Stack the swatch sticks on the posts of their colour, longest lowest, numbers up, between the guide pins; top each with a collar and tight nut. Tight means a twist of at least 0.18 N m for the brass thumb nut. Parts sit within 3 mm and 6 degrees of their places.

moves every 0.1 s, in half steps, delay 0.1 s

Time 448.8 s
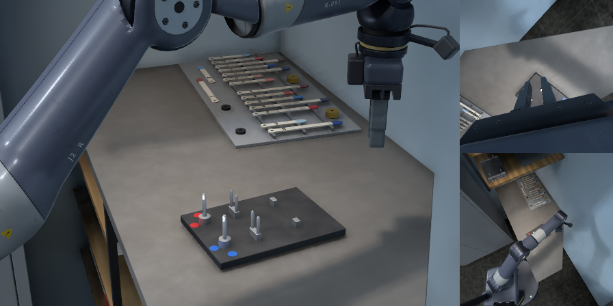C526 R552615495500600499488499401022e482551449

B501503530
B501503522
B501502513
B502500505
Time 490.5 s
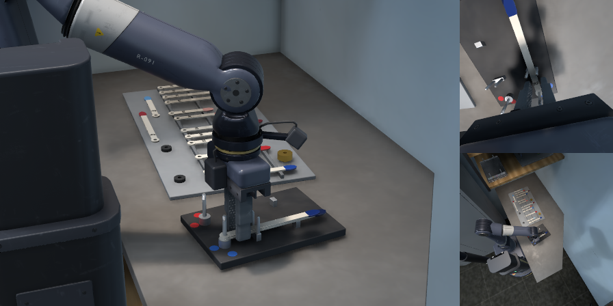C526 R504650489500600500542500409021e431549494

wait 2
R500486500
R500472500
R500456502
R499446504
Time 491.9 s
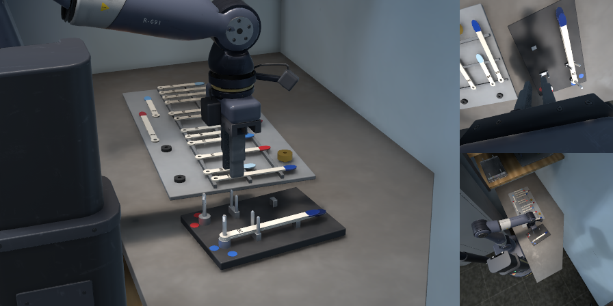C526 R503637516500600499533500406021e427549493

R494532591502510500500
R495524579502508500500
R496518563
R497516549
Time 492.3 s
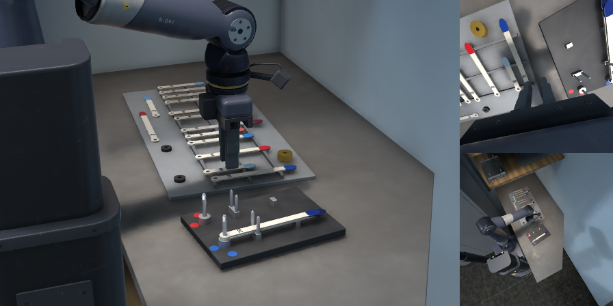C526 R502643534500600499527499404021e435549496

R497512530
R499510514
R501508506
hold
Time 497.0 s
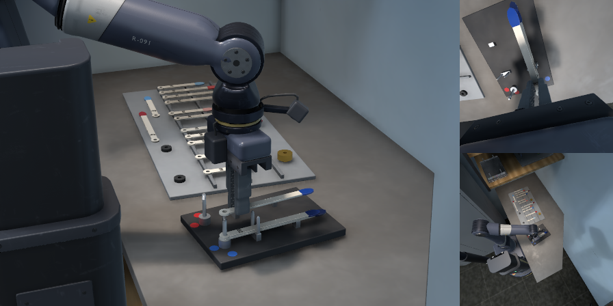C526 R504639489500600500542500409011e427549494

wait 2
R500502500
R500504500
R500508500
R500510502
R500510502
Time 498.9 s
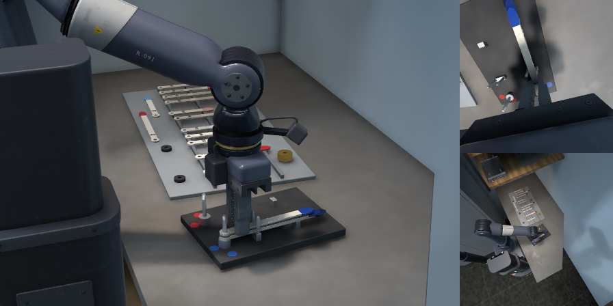C526 R504648489500600500542500409011e431549494

R500502500
hold
hold
R500502500500500500510
hold
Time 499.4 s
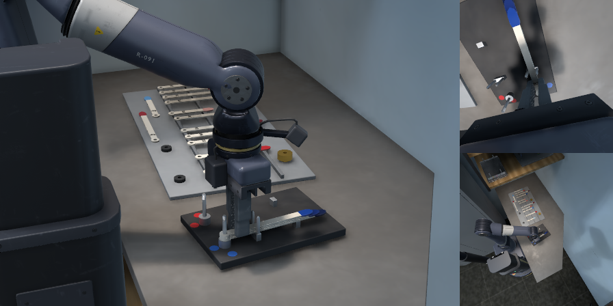C526 R504649489500600500542500409011e431549494

hold
hold
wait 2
R502488502
R502474502
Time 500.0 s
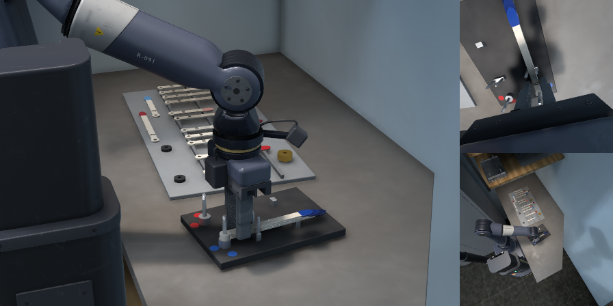C526 R504649489500600500542500409021e431549494

R500460500
R499452504
R496454520
R491468539
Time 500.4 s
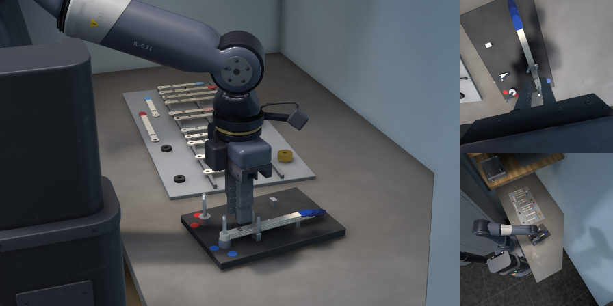C526 R505641489500600500542500409021e427549494

R486480564
R483490584500502500500
R481496596500504500500
R478500600
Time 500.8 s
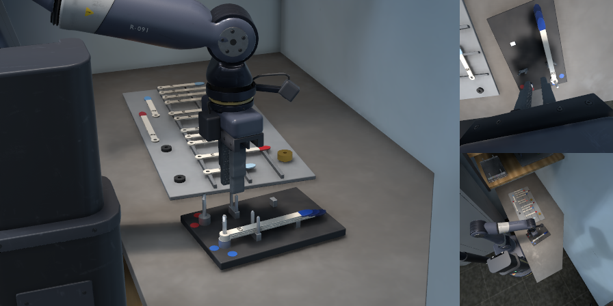C526 R502636502500600500541500409021e423549493

R477504604502504500500
R479506606502504500500
R479508604502504500500
R479510604502504500500
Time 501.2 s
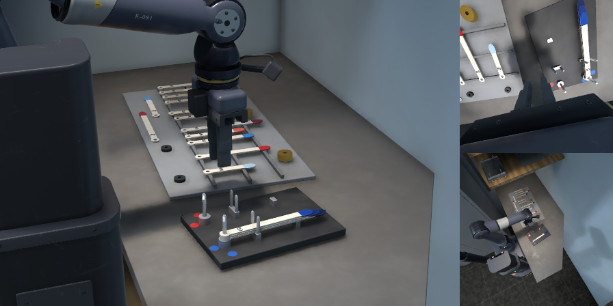C526 R498636524500600499539499408021e426549492

R478512602502504500500
R480512602502504500500
R480512602502504500500
R479512604502504500500
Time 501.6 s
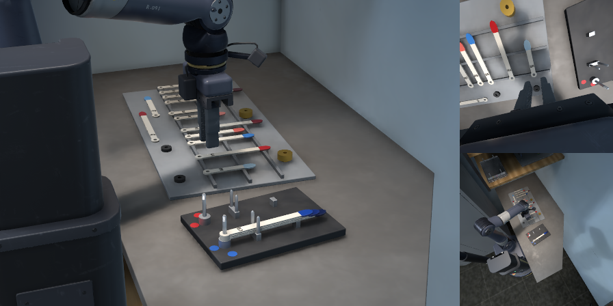C526 R493638546500600499536499407021e433549496

R479510604502504500500
R479510604502506500500
R477508604
R479508604502504500500
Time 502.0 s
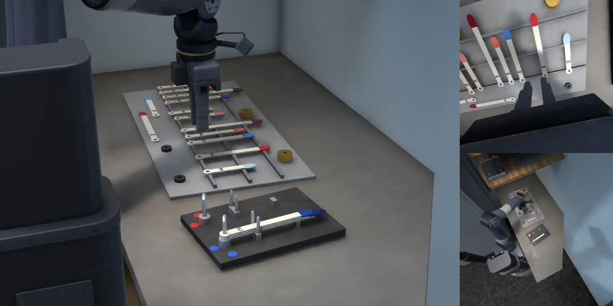C526 R489641568500600499533499405021e441550507

R479508604502504500500
R479508604502504500500
R480508602502504500500
R480508602
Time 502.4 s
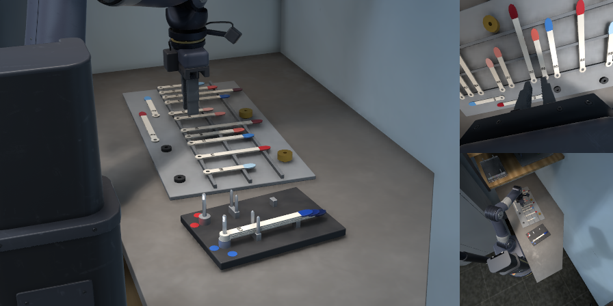C526 R484642591500600500530500405021e446554522

R480508602500504500500
R479506596
R481506584502502500500
R485506570
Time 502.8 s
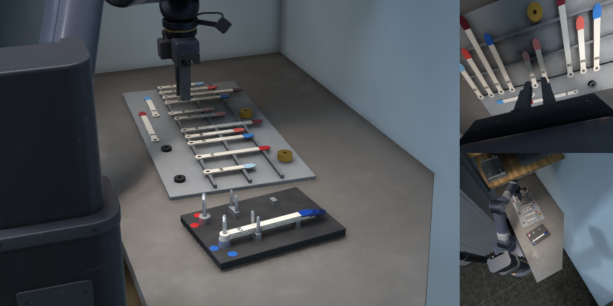C526 R480644613500600499527499404021e449562539

R488508557502502500500
R491508543
R494506527
R497504514
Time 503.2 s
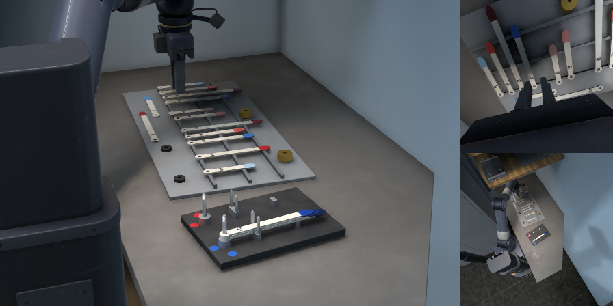C526 R478645626500600500526500404021e449569549

R499504504
hold
hold
hold
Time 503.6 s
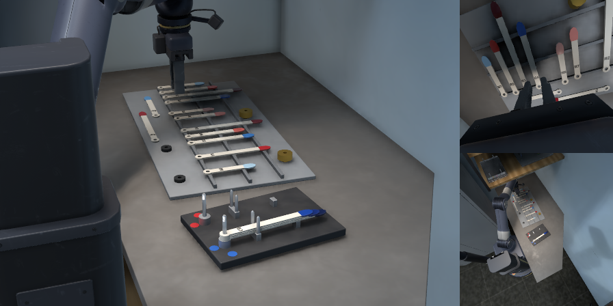C526 R477646628500600500526500404021e450570550

hold
hold
R500498498
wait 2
R500508498
R502520498
R502526498
R500524498
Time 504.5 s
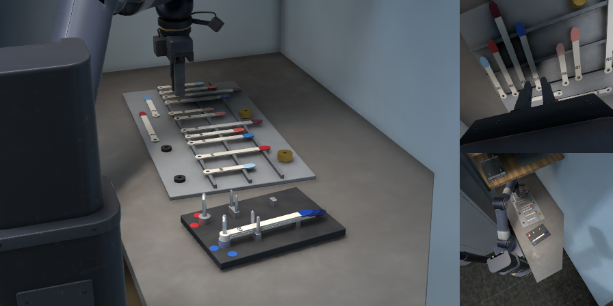C526 R478648628500600500526500404021e450571550

R500518498
R500510498
R500504498
hold
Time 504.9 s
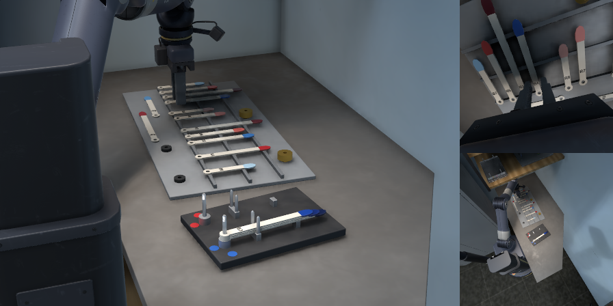C526 R478653628500600500526500404021e450571551

hold
R500500498500500500479
hold
hold
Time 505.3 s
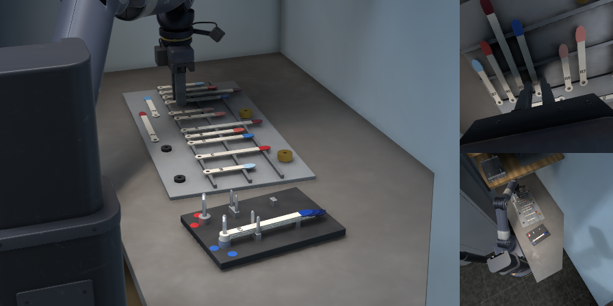C526 R478653628500600500526500404015e450571551

R498498500
hold
hold
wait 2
R501488496
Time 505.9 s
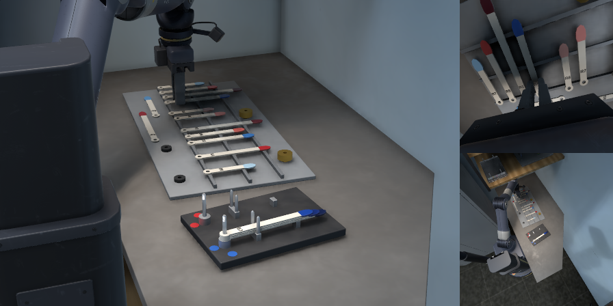C526 R478653628500600500526500404011e450572551

R502474492
R505464477
R510462455
R515466430500498500500
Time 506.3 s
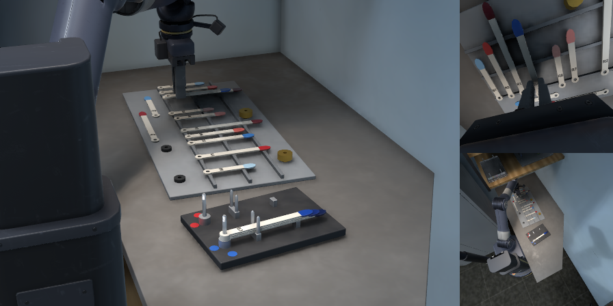C526 R478648624500600500526500404011e450569549

R518476410
R520484400500496500500
R521490396
R522492398498496500500
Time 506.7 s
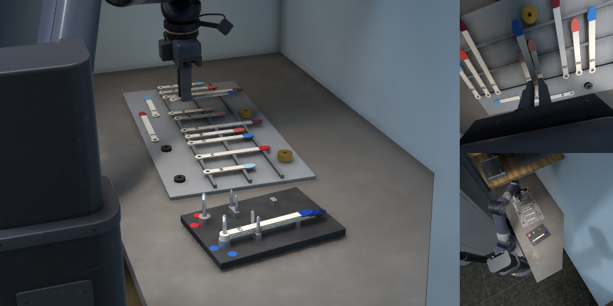C526 R482643605500600501529501404011e448560534

R522492398
R520492398498496500500
R520492398
R520492398500496500500
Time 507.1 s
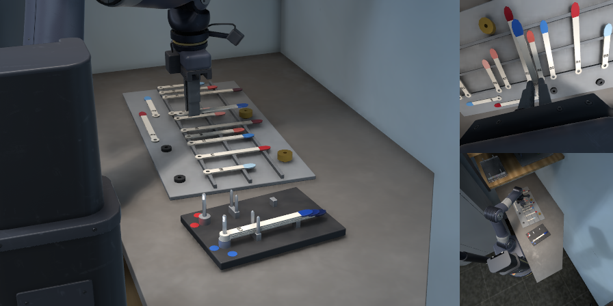C526 R486642583500600500531500405011e445553518

R522492398498496500500
R522490398498496500500
R522490398498496500500
R520490398498496500500
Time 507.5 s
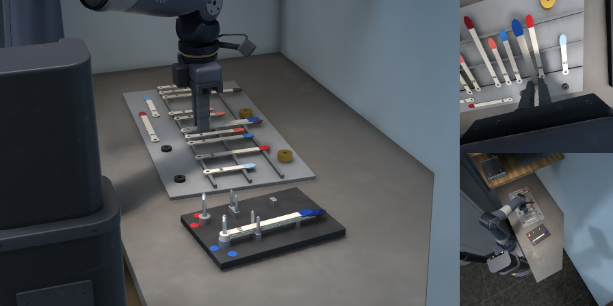C526 R491640561500600501534501406011e439550504

R522488398498494500500
R522488398
R522488398498496500500
R522490398498496500500
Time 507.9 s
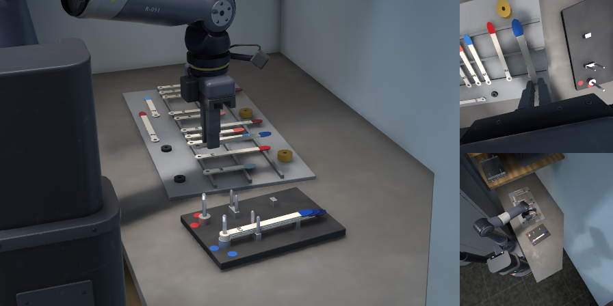C526 R495638538500600501537501407011e431549494

R522490400498496500500
R522492398498496500500
R524494401
R522498400498498502500
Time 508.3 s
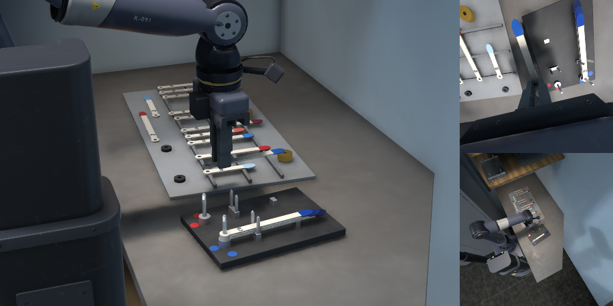C526 R499636516500600501540501408011e424549492

R521498404498496502500
R521500414
R518504426498498500500
R514508444
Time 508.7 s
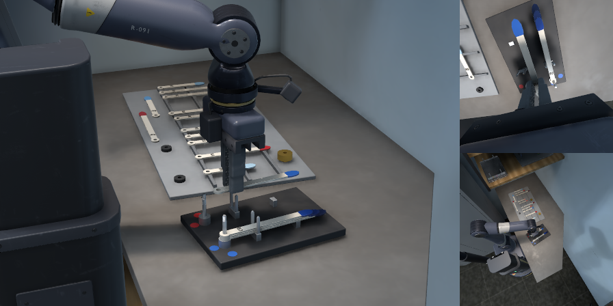C526 R503636497499600501542501409011e424549494

R511512457
R508514475
R502512490
R500506500
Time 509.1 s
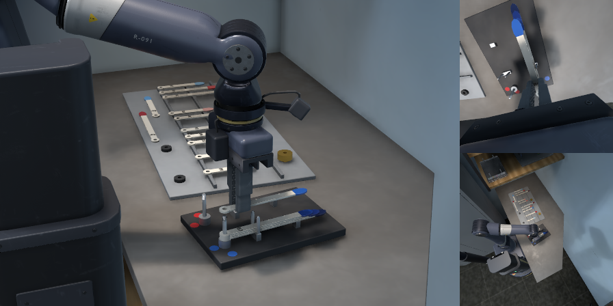C526 R505639489500600500542500409011e427549494

hold
hold
R500500500
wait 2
R500500502
R499502504
hold
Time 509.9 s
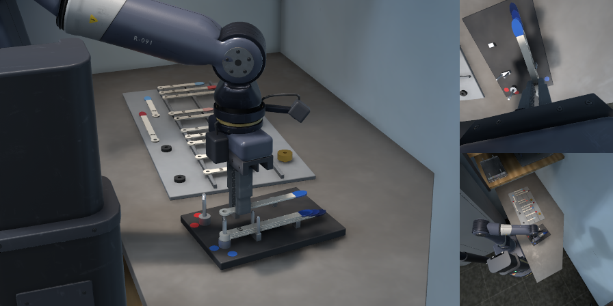C526 R505639489500600500542500409011e427549494

hold
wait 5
R500502500
R500506500
R500510500
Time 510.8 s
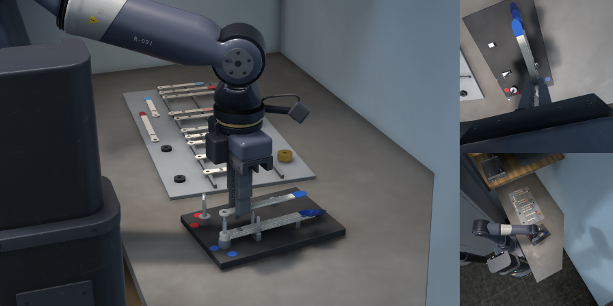C526 R505640489500600500542500409011e427549494

R500510500
R500510500
R500510502
R500512502
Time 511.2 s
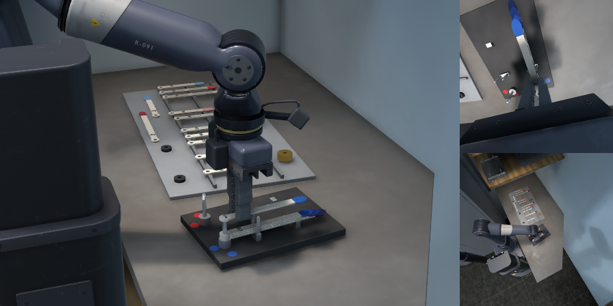C526 R505642489500600500542500409011e428549494

R500512500
R500512500
R500510500
R502510500
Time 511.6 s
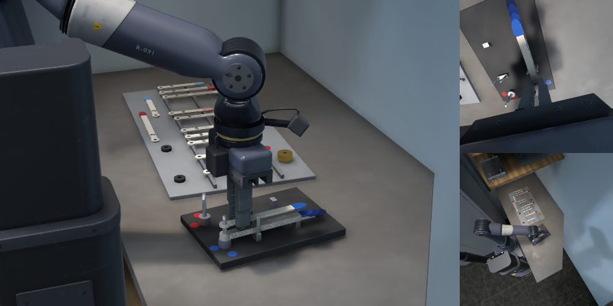C526 R505645489500600500542500409011e429549494

R502510500
R500512500
R500512500
R500508500
